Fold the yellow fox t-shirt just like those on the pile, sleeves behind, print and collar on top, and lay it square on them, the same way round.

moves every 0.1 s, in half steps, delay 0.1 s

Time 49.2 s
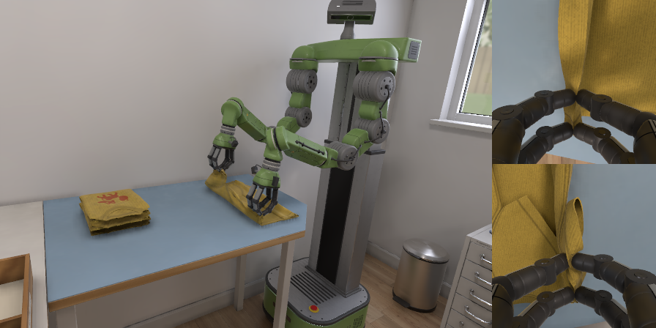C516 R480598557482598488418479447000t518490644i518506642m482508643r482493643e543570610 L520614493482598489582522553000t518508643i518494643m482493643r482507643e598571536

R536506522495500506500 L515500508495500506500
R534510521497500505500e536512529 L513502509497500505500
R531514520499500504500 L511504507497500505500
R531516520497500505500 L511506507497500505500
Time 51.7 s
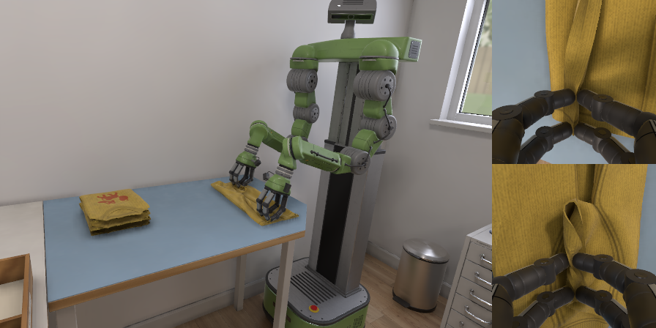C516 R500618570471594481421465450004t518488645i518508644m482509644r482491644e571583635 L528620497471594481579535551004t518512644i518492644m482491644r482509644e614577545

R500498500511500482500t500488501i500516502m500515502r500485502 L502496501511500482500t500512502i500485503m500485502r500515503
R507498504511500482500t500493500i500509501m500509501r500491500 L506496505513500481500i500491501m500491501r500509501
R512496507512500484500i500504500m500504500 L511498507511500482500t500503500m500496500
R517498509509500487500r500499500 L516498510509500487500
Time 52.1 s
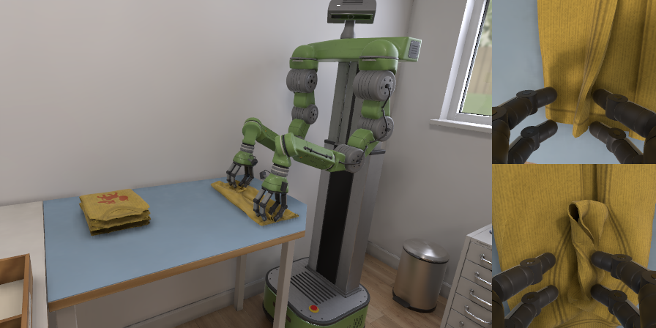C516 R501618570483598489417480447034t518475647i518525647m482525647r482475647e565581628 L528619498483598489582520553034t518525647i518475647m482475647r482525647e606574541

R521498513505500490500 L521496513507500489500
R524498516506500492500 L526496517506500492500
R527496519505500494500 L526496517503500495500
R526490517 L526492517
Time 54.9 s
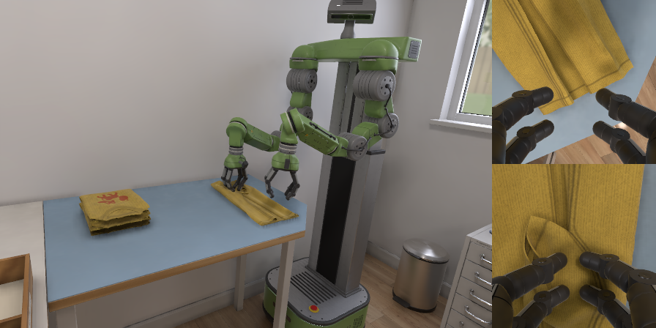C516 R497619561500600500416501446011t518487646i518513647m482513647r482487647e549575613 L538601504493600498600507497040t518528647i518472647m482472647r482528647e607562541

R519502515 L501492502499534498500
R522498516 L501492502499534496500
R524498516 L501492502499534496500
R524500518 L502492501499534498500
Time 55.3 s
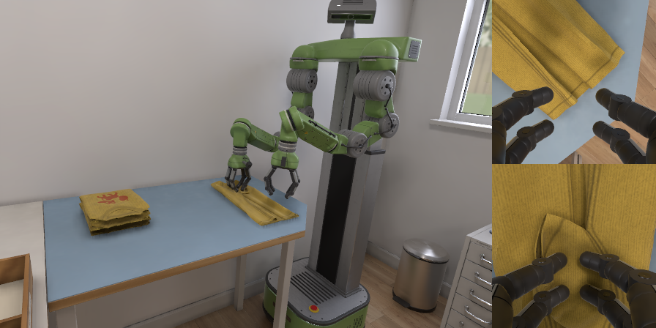C516 R501619564500600500416500446011t518486646i518513647m482513647r482487647e552577616 L538599504495600500596505472040t518528647i518472647m482472647r482528647e606559540

R524500518 L502490501499532498500
R524500518 L502490501499532498500e493496498
R522500518 L500492500499532498500
R522500518 L500494500499532498500
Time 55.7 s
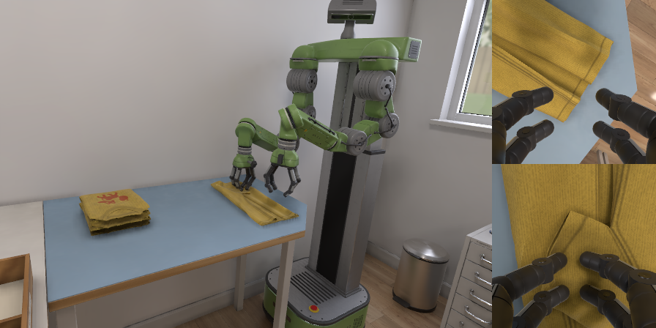C516 R506619567500600500416500446011t518486646i518513647m482513647r482487647e557578620 L538597504497600500586503449040t518528647i518472647m482472647r482528647e605557540

R522498516 L501492502499530498500e493498498
R521496514 L501492502499528498500
R516488512 L501492502499526498500
R514478510e503498503 L502492501499526498500e495498497
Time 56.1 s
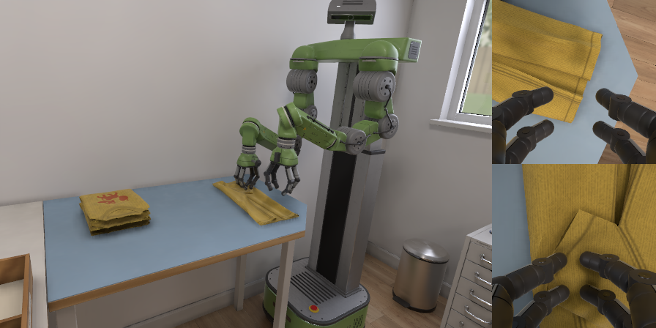C516 R510619571500600500416500446011t518486646i518513647m482513647r482487647e560579624 L538596504498600501572502431040t518528647i518472647m482472647r482528647e604556539

R511466509 L502494501499524498500
R508458506 L500494500500520500500
R503450503 L501494502500518500500
R501450504 L502496501499516498500
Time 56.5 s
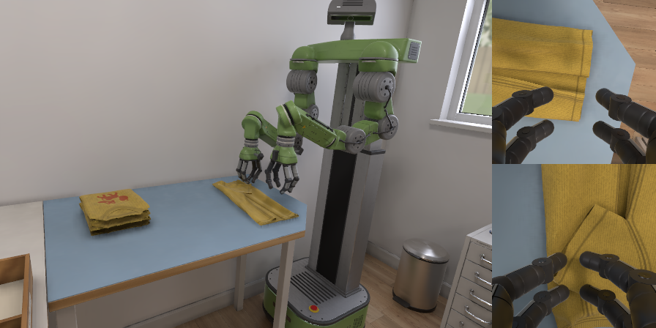C516 R512611572500600500416500446011t518486646i518513647m482513647r482487647e561576625 L538595504499600501559501420040t518528647i518472647m482472647r482528647e603555539

R501468504 L502496501498510499500
R501490502
hold
hold
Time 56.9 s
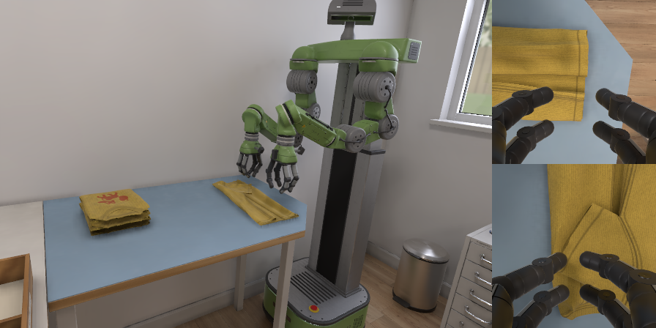C516 R512606572500600500416500446011t518486646i518513647m482513647r482487647e561571624 L538594504500600500554500416040t518528647i518472647m482472647r482528647e603554539

hold
B498505494
B495513484
B492522472
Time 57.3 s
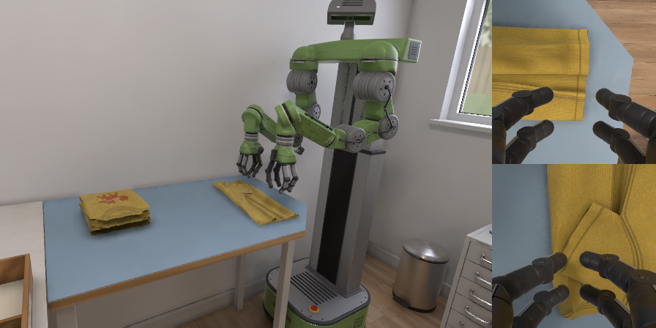C516 R512606573500600500415500447011t518486646i518513647m482513647r482487647e562571624 L537594505500600500553499415040t518528647i518472647m482472647r482528647e603554539

B490530461
B487539451
B485546443
B484552435
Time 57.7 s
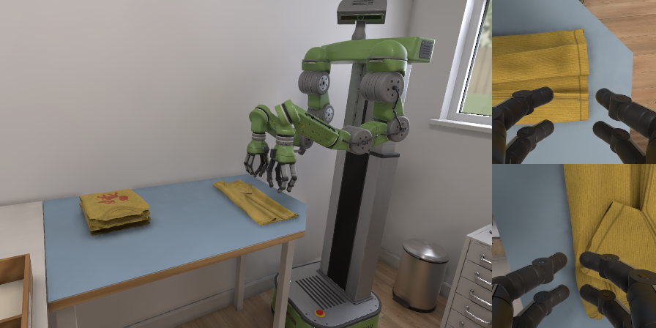C516 R521606576500600500409500459011t518486646i518513647m482513647r482487647e575571621 L538594505500600500542500409040t518528647i518472647m482472647r482528647e607554532

B483556429
B482560425
B481562422
B481563421
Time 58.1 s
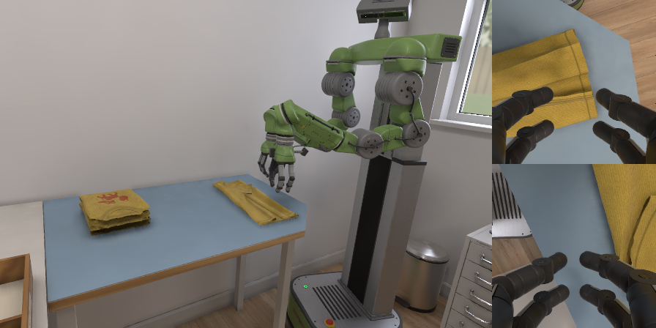C516 R537606579500600500402500479011t518486646i518513647m482513647r482487647e598571612 L538594506500600500522500402040t518528647i518472647m482472647r482528647e610554518

B482562423
B482559426
B483555430
B484550436
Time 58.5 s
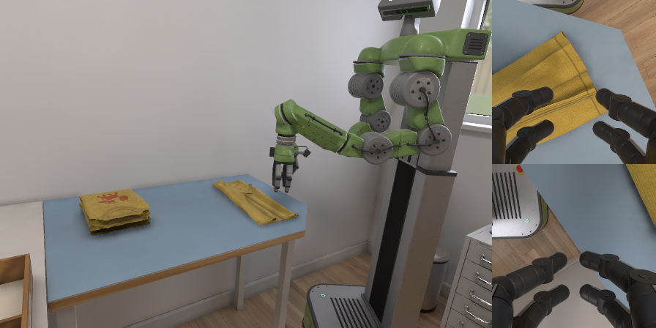C516 R554605577500600500400500502011t518486646i518513647m482513647r482487647e621571596 L538594506500600500499500400040t518528647i518472647m482472647r482528647e611554501

B486545444
B488537453
B490529463
B493520474
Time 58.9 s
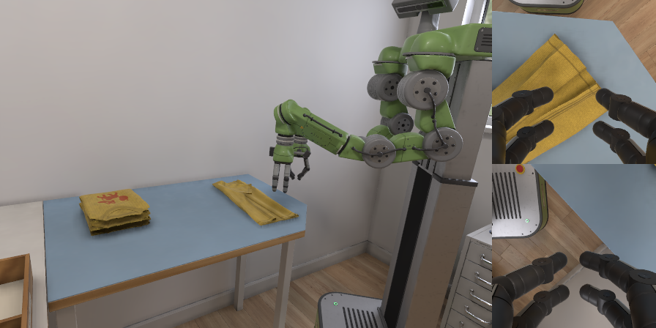C516 R565605574500600500402500518011t518486646i518513647m482513647r482487647e635571581 L538594507500600500483500402040t518528647i518472647m482472647r482528647e609554489

L502498506500500500500 B496511486
B499505494
B502507493
L501500502 B504514486
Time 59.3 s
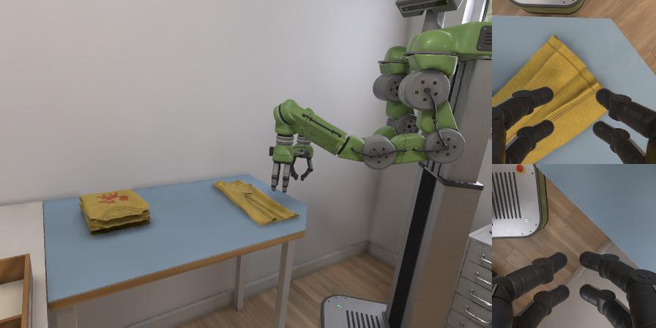C516 R567606574500600500402500522011t518486646i518513647m482513647r482487647e639571576 L538594507500600500479500402040t518528647i518472647m482472647r482528647e608554486

B506522478
B508530470
B510538463
B512544456
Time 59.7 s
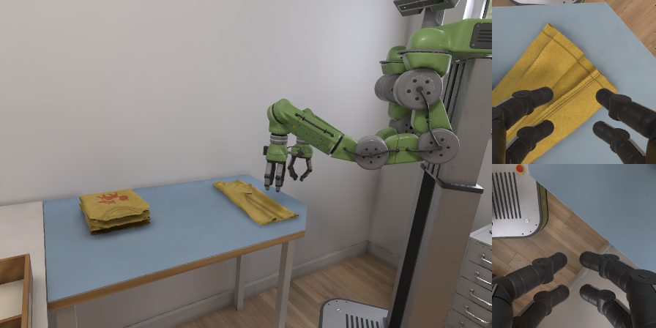C516 R566606571500600500404500529011t518486646i518513647m482513647r482487647e638571569 L532594507500600500471500404040t518528647i518472647m482472647r482528647e602554481

B515549450
B517554445
B518558442
B518561439
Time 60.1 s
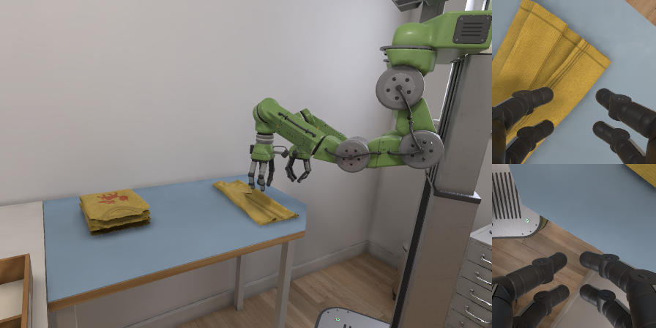C516 R563606565500600500410500544011t518486646i518513647m482513647r482487647e634571552 L519594507500600500457500410040t518528647i518472647m482472647r482528647e585554471

B519563436
B520564434
B520564435
B520563436
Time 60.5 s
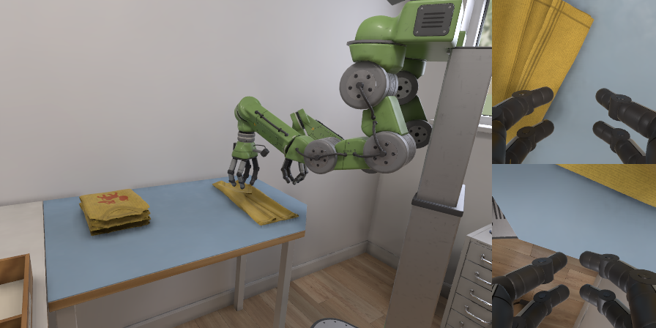C516 R558605558500600500420500560011t518486646i518513647m482513647r482487647e625571533 L503594510500600500440500420040t518528647i518472647m482472647r482528647e561554462

B519561438
B518558441
B516554445
B515549450
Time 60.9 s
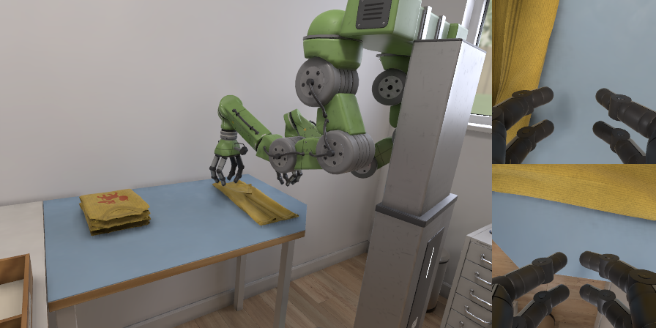C516 R551606553500600500433500574011t518486646i518513647m482513647r482487647e613571515 L489595516500600500427500432040t518528647i518472647m482472647r482528647e537554458

B513544455
B511538461
B508531469
B506524477
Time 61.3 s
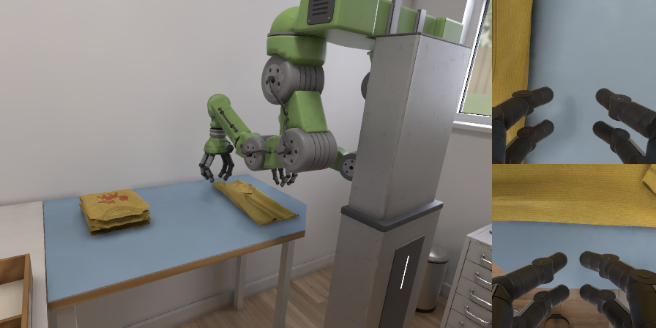C516 R546606550500600500443500582011t518486646i518513647m482513647r482487647e602571504 L479595521500600500418500442040t518528647i518472647m482472647r482528647e519554458

B504516484
B502507492
hold
hold
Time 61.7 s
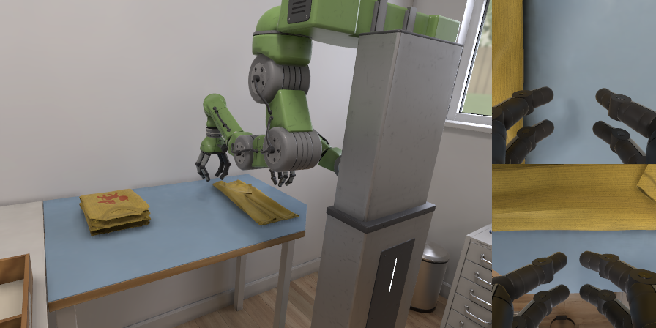C516 R545606550500600500446500584011t518486646i518513647m482513647r482487647e597571500 L477595523500600500416500446040t518528647i518472647m482472647r482528647e512554458

hold
hold
hold
R498500494500486500500t500496500i500504500m500505500r500495500 L503500495500506500500t500499500m500501500
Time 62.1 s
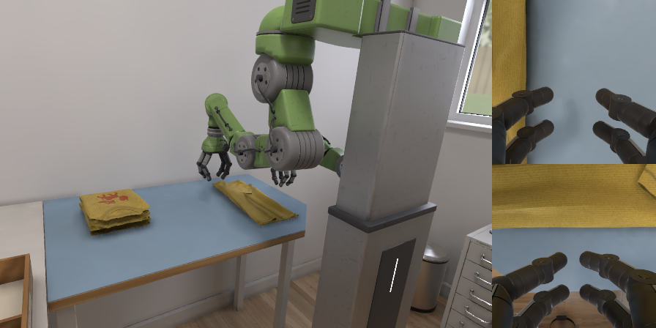C516 R546606550500600500446500584011t518486646i518513647m482513647r482487647e597571500 L478594524500600500416500446040t518528647i518472647m482472647r482528647e512554458

R502500493500472500500t500490500i500510500m500510500r500490500e506490494 L508502493502514499500
R504500493500468500500t500487500i500513500m500513500r500487500 L512502492502518499500e505512494
R503500491501468502500t500491500r500490500 L514502492500516500500
R503502489501466502500 L514504492500516500500
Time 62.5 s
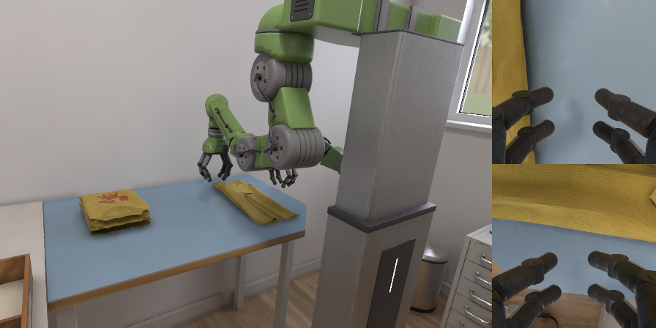C516 R546606549500600500431500573032t518475646i518523647m482523647r482477647e598569499 L479595522500600501411501454039t518527647i518472647m482473647r482528647e513555457

R502500487500466500500 L514504492501518498500
R502500487500466500500 L514506492501518498500
R502502487499466502500 L515506489500516500500
R502502487501466502500 L517504488500516500500e507510489
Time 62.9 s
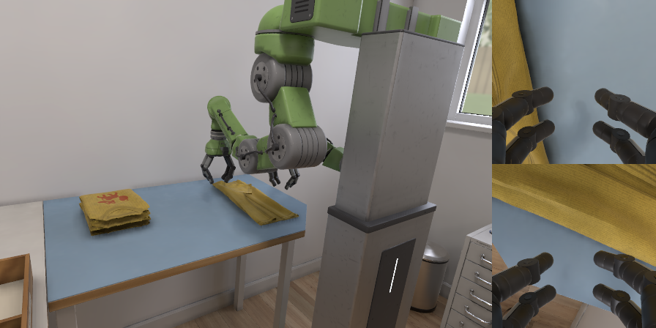C516 R546606546499600500415499552038t518473646i518527647m482527647r482473647e600569498 L482596521501600501406502466039t518527647i518472647m482473647r482528647e514556455

R504502484500466500500 L519504488500518500500e507512489
R504500484500464500500 L519506488502518499500
R504502484501464502500 L519506488502518499500
R503502482501464502500 L519508488500518500500
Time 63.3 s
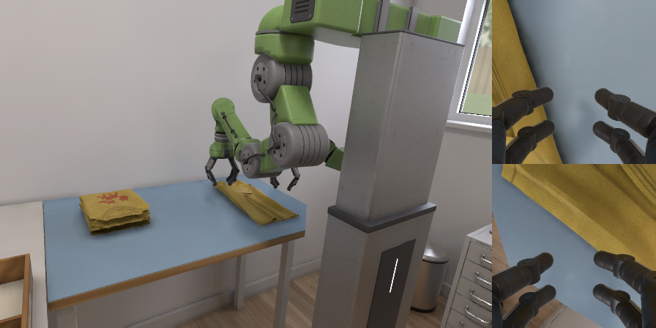C516 R546607543499600499404499528038t518473646i518527647m482527647r482473647e602569496 L486598518502600502402502479039t518527647i518472647m482473647r482528647e516558452

R503502482500462500500 L521508487499518498500
R503502482498462501500 L523508485501518498500
R503502482499464502500 L523506485502520499500
R503502482501464502500 L523508485500520500500
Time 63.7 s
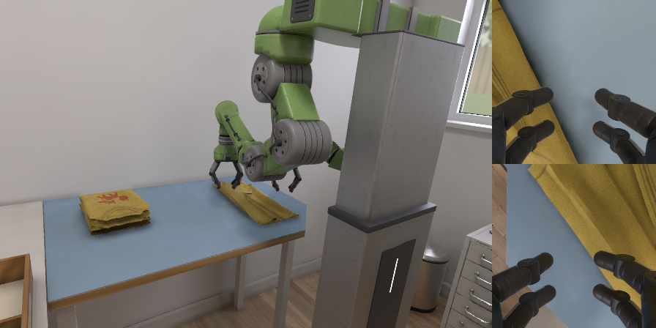C516 R547607540498600498400498500038t518473646i518527647m482527647r482473647e604568494 L490600516503600502400503493039t518527647i518472647m482473647r482528647e519559448

R502502480501462502500 L523508487500518500500
R503502482501462502500 L523506485502518499500
R504502480501462502500 L524508484502518499500
R504502480501462502500 L524508484502520499500
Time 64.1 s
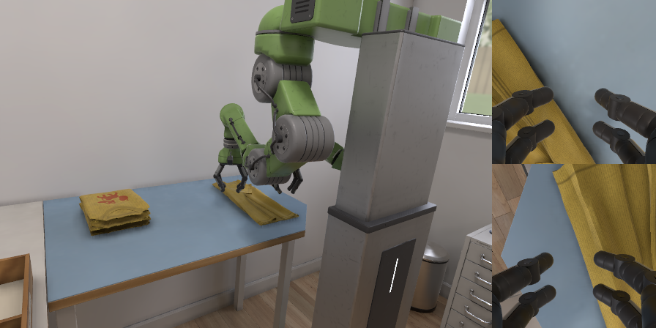C516 R547608536497600498404497472038t518473646i518527647m482527647r482473647e607567492 L495601513503600502400503507039t518527647i518472647m482473647r482528647e521560443

R502502480501462502500 L524508484501520498500
R502502480501462502500 L524510484499520498500
R504504480502462501500 L524510484500518500500
R502504480501462502500 L523508487502518499500
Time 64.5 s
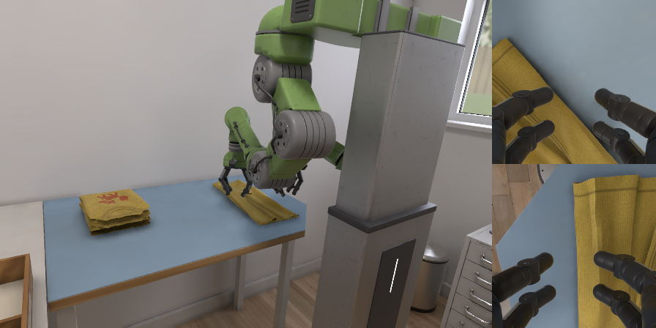C516 R548609532496600498417496445038t518473646i518527647m482527647r482473647e609567490 L500603510504600502403503522039t518527647i518472647m482473647r482528647e523561439

R502504480501462502500 L523508485502520499500e505512482
R502502480501462502500 L524508484502520499500
R505502482501462502500e518472490 L524508484502518499500e503508489
R503502482501462502500e516476491 L523508487502518499500e504504480
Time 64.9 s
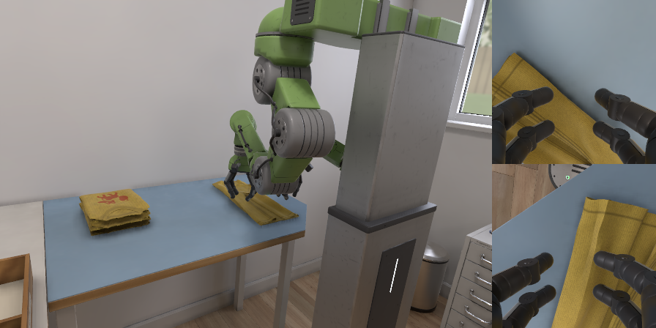C516 R548609528496600497436495423038t518473646i518527647m482527647r482473647e612566488 L505605507504600503407503536039t518527647i518472647m482473647r482528647e524563434

R502504480502462501500e513496494 L523510487502520499500
R503504482502462501500e511510495 L523510485500520500500
R503500482501462502500e511506495 L523506485500518500500
R503502482501464502500e511502495 L521506487502518499500
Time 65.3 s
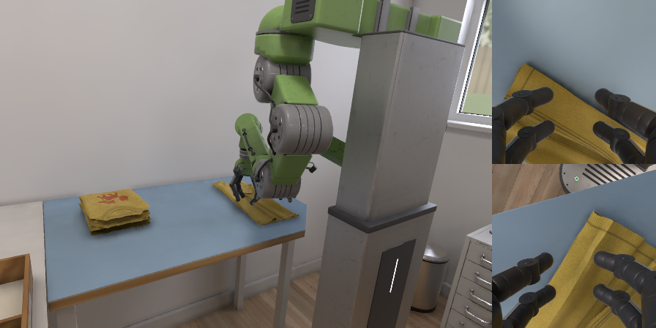C516 R549610524495600497461496408038t518473646i518527647m482527647r482473647e615564487 L510607504505600503413502549039t518527647i518472647m482473647r482528647e525563430

R503502482501464502500e511504497 L521508487502518499500e501500489
R504502484501462502500 L519508488502518499500
R502502485501464502500 L519506488502518499500
R502502485501464504500 L519506488502518499500
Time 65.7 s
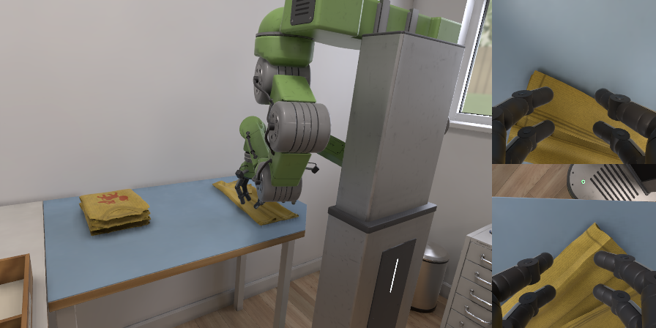C516 R549611520495600496488496401038t518473646i518527647m482527647r482473647e618565486 L515609501505600504420502561039t518527647i518472647m482473647r482528647e525564426

R502502485503464503500 L517506488502518499500
R502502487502466501500 L517506488502518499500
R502502487501466502500 L515506489502518499500
R503502489501466502500 L514506492502516499500
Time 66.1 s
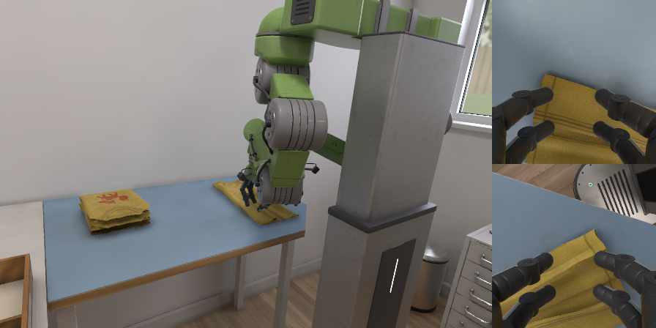C516 R550611517494600496515497401038t518473646i518527647m482527647r482473647e620564485 L519610499506600504430501571039t518527647i518472647m482473647r482528647e525564422

R501502489502466501500 L514506492502516499500
R501500489503468503500 L512504492500516500500
R501500491501468504500 L512504492500516500500
R502502493501468502500 L511504495502516499500
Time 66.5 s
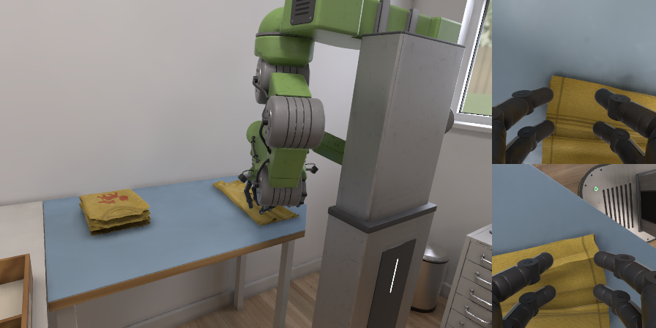C516 R550612515493600496539499408038t518473646i518527647m482527647r482473647e622563485 L521611497507600504439501579039t518527647i518472647m482473647r482528647e525564420

R502502493501472502500 L509504495502514499500
R501500496501482502500 L505500496502510499500
hold
L500500500
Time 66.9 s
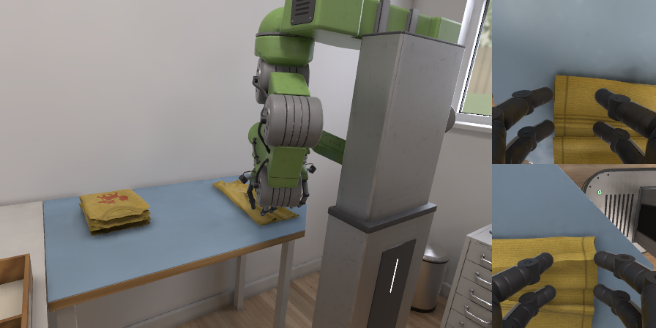C516 R550612514493600495555500416038t518473646i518527647m482527647r482473647e623562484 L523612496507600505446500584039t518527647i518472647m482473647r482528647e524564418

hold
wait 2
R499514498503500495500 L501514504497498503500
R498528499504500493500e495502506 L502528508494498506500e493524519
R496532501504500493500 L503532510494500508500
